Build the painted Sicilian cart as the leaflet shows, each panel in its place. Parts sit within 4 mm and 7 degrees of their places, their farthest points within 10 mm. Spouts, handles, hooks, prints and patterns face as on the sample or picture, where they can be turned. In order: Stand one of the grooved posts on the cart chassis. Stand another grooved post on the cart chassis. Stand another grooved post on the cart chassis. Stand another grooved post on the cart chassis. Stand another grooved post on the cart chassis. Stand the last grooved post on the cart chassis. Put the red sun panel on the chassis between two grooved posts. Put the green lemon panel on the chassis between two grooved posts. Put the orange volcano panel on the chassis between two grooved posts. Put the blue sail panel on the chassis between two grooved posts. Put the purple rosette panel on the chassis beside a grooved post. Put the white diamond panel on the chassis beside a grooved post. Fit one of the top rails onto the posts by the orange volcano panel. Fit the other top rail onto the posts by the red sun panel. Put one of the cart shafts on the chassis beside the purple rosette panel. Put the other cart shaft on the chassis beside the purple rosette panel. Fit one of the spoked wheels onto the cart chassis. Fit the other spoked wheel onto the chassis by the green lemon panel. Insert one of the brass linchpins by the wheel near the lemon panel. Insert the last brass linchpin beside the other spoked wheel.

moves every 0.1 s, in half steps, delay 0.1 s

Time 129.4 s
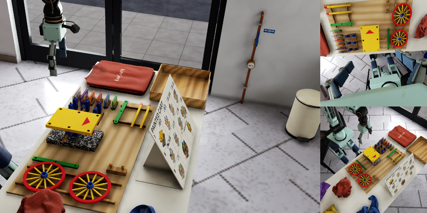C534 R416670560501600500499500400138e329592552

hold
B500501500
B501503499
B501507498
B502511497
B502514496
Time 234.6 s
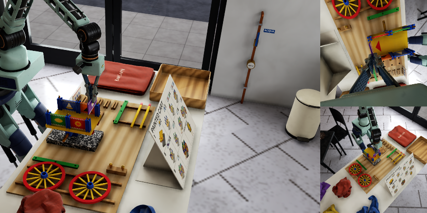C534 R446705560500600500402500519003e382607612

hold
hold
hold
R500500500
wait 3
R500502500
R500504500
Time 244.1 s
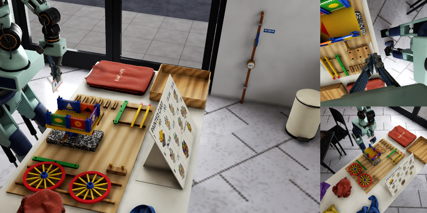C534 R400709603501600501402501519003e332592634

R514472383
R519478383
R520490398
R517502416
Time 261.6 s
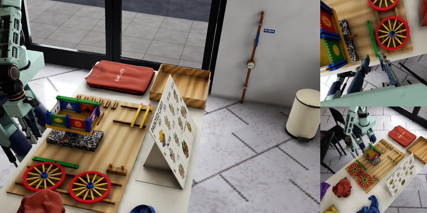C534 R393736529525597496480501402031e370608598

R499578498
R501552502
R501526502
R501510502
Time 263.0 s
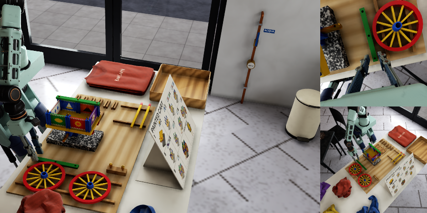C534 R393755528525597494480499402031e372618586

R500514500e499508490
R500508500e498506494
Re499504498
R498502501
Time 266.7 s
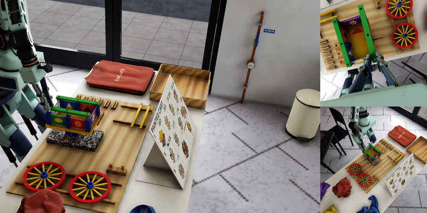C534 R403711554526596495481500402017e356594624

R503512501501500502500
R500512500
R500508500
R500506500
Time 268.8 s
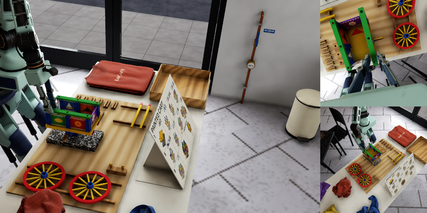C534 R407713553520598496480500402026e362596622

R545494491503500516500e556520491
R545494491503500516500
R545494491503500516500
R536496494503500514500
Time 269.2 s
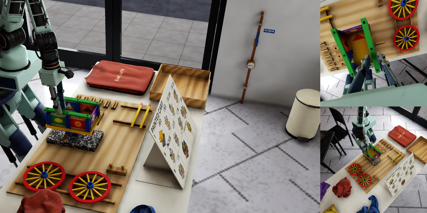C534 R417711552508600499480500402026e373600620

R524498496501500508500
R512498498499500504500
hold
hold
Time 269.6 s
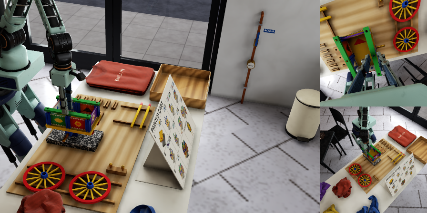C534 R423711551500600500480500402026e380604618

R499500498499500498483
hold
R500500500
hold
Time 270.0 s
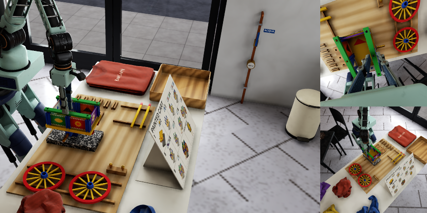C534 R423710550501600500480500402012e380604618

hold
R500502500
R500504500
R500508500
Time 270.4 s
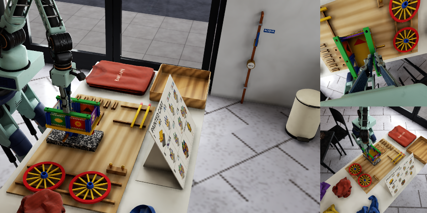C534 R423711551501600500480500402008e380604618

R500510500
R500514500
R500516500
R500516500
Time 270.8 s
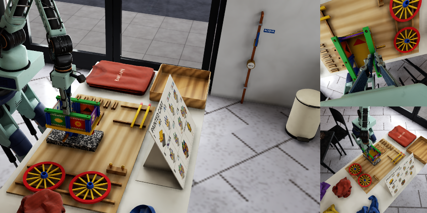C534 R423713551501600500480500402008e381605617

R500516500
R500522500
R500528500
R500528500
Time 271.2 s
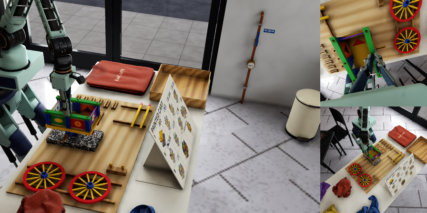C534 R423714550501600499480499402008e381605617

R501532502
hold
hold
R500526500
R500516500
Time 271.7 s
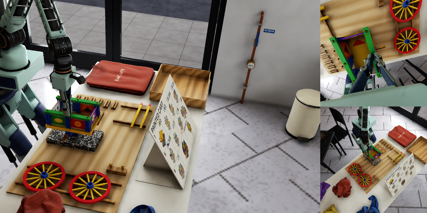C534 R423715550501600499480499402008e382605617

R500498500
R501476502
R510452509500506500500
R524444519500512500517
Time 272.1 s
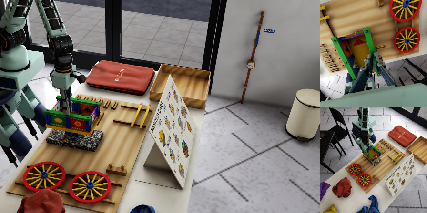C534 R423711551500600500480500402008e381605617

R546464535500522500500
R566482549500534500500
R582502565500542500500
R592516570500546500500
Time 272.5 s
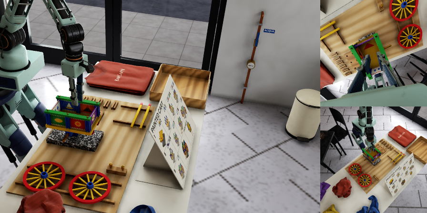C534 R434704559501600500461500408025e381603622

R598524574500548500500
R595526573500548500500
R593530572502550499500
R589538568501550497500
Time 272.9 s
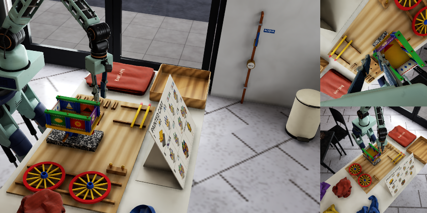C534 R457710577500600500428500431025e395610630

R584550564499550498500
R582560565499550498500e561554536
R581568563500548500500
R578570560499548498500
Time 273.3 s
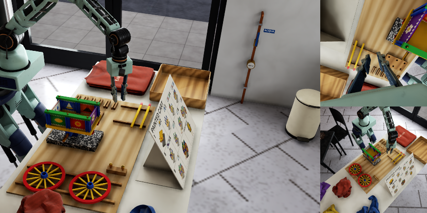C534 R473721590500600500409500458025e404619636

R578572560501550497500
R578574560501550497500
R575572557499548498500
R572570555499544498500
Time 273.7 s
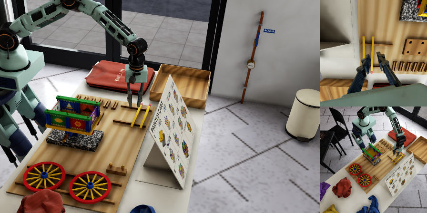C534 R490736603499600500400500493025e417634641

R560560545499536498500
R543548532501528497500
R525532517501518497500
R511518507
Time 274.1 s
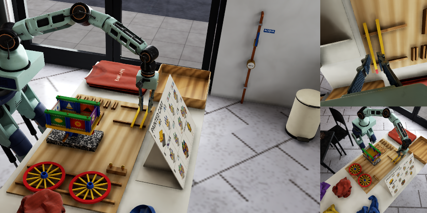C534 R502748612500600500402499518025e425650644

R503508501
R502500499499500498500
hold
hold
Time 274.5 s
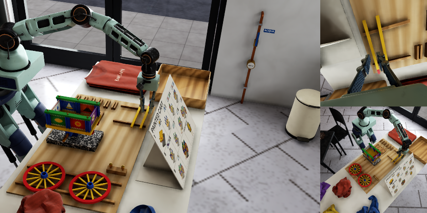C534 R502750612500600500402500520025e426652644

hold
R500504500
R500508500
R500514500
R499518498
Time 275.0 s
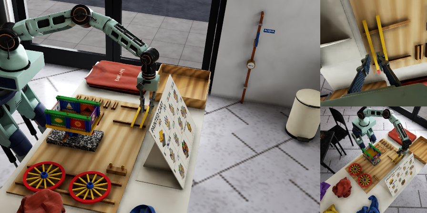C534 R502750612500600500402500520025e426653644

R499520498
R499520498
R500516500
R500510500
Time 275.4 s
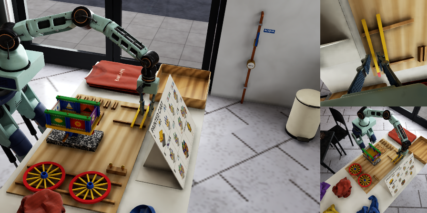C534 R502754612500600500402500519025e426655644

hold
hold
R500500500500500500474
hold
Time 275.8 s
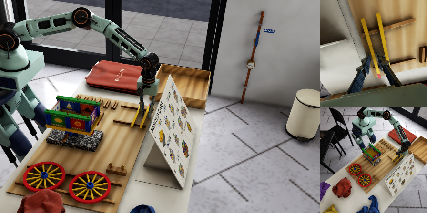C534 R502756612500600500402500519025e426655644

hold
hold
hold
hold
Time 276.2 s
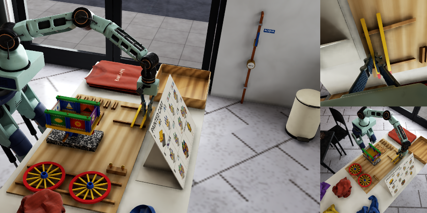C534 R502756612500600500402500519008e426655644

hold
hold
R499494498
R497488491500502500500
R491480474500508500500
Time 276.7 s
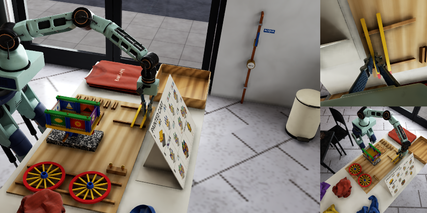C534 R502755612500600500402500519008e426655644

R482476453500514500500
R473474429500520500500
R468474407500524500500
R465476400500528500500
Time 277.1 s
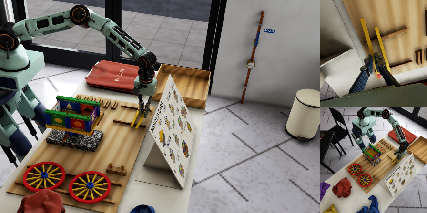C534 R498750599501600500405501531008e425650637

R465476400500534500500e496494457
R466476408500540500500
R470482419500546500500
R476484430498554501500
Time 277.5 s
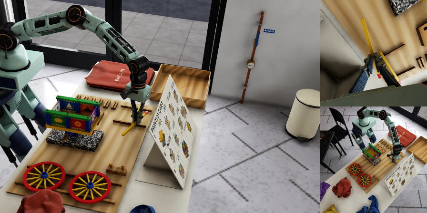C534 R491745581501600501415500552008e424649630

R478486436498562501500
R480486441500562500500
R477486440500564500500
R480488441500564500500
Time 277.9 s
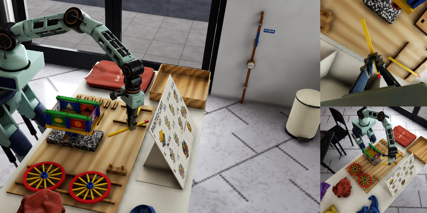C534 R486742566501600500445500583008e423650623

R480488443498564501500
R480488441500564500500
R481486445500560500500
R483492451500550500500
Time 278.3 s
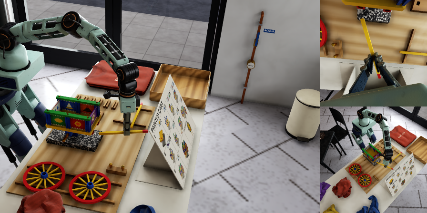C534 R481739552501600500496500600008e421653614

R488496464500536500500
R491498475500520500500
R495500487500508500500
hold
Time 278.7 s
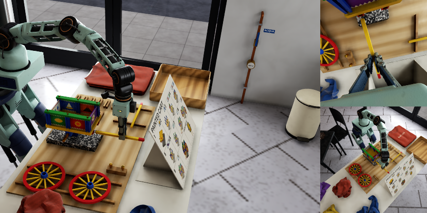C534 R478738545501600500519500598008e420655609

R500502500498502501500
hold
R500500500500500500500
hold
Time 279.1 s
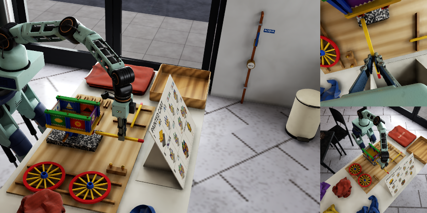C534 R478738545500600500520500598008e421655610

hold
hold
R498500501
R494498500
R490498501
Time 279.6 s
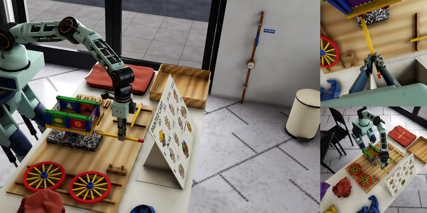C534 R478738545501600500520500598008e420655610

R488500502
R488500502
R488498502e502492518
R486500503e502494518
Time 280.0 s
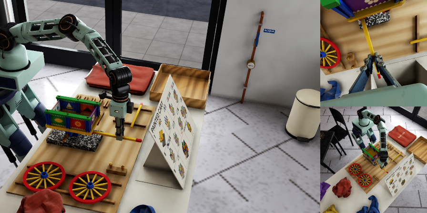C534 R476738545501600500520500598008e421652613

R486502503e498492511
R484502503
R484502501
R484502501
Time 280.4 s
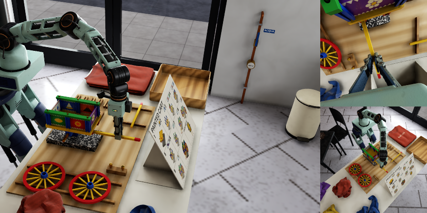C534 R475738546501600500519500598008e421651614

R484502501
hold
hold
hold
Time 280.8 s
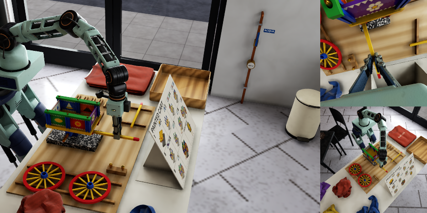C534 R474738546502600500519500598008e420650615

R487502500
R485502501
R484502501
R482502502
R480502503
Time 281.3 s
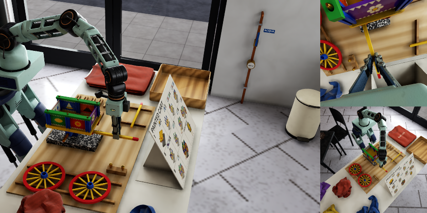C534 R473738546502600500519500598008e420649615

R480502503
R482502502
R482502502
R480502503
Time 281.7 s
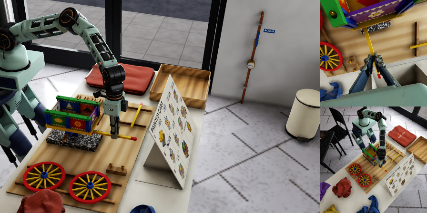C534 R471738547502600500519500598008e420648616

R480502503
R480502505
R480502505
R482502502
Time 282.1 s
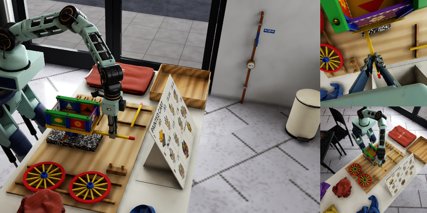C534 R469738547502600499519500598008e420646618

R482502502
R480502503
R480502505
R480502505
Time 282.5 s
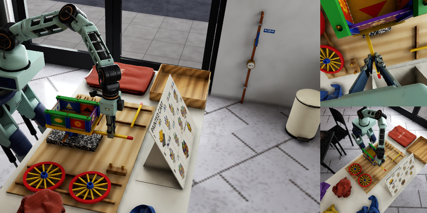C534 R467738547502600499519500598008e419645618

R482502504501500504500
R482502504
R480502505
R482502504
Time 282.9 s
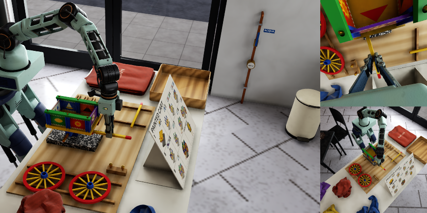C534 R465738548501600499518500598008e419644619

R484502503
hold
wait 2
R488500502
R486500503
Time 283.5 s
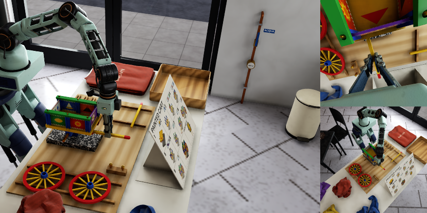C534 R464738548501600499518500598008e419643620

R484500503
R482502504
R480502503
R478502503
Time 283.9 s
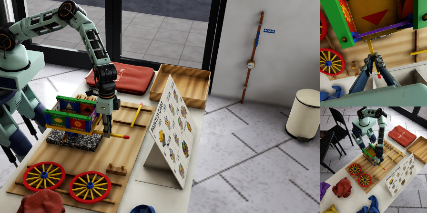C534 R463738548501600499519500598008e418642621

R478502503
R480502505
R482500504
R480500505
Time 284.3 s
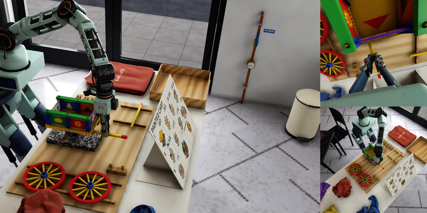C534 R461738549501600499519500598008e418640621

R480502505
R480502505
R480502505
R480502505
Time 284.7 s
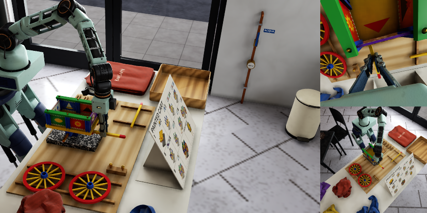C534 R459738549501600499519500598008e417639622

R480500505
R480500505
R480502505
R480502505
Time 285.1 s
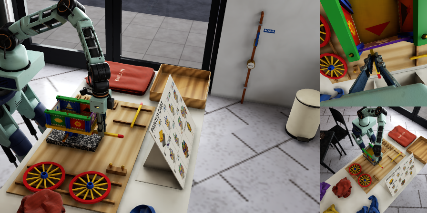C534 R457738549501600499519500598008e417638623

R480500505
R480500505
R482502504
R480502505
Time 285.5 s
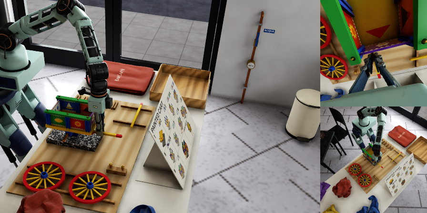C534 R455738550501600499519501598008e416637623

hold
hold
hold
hold
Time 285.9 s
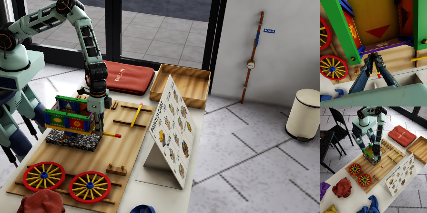C534 R455738550501600499519501598008e416636623

hold
R491502503
R492502503
R496502501
R498502501
hold
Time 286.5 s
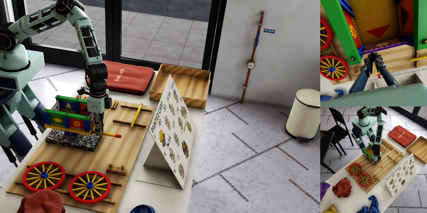C534 R455738550501600500519500598008e416637623

R498500501501500502517
hold
hold
hold
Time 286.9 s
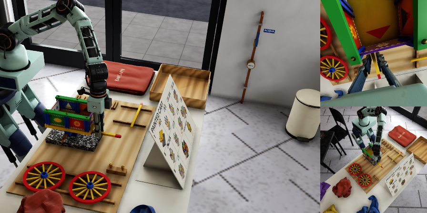C534 R454738550500600500519500598025e417637623

R502500499
R502492499
R503482501
R506464506500498500500
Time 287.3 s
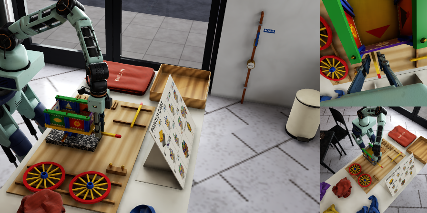C534 R455737550500600500519500598025e417637623

R513450512500492500500
R524446532500478500500e492478526
R535450553500464500500
R548468578500450500500
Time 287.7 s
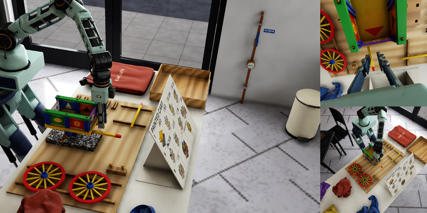C534 R458727555500600500508500600025e415633626

R554484595500440500500
R556498601500436500500
R556508599500434500500
R555524597502432499500
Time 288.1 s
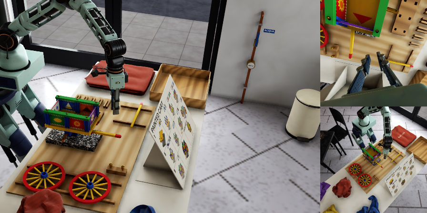C534 R471724578500600499458501591025e413628638

R554540594502432499500
R552556590500432500500
R549566587500434500500
R546570584502436499500e523536524
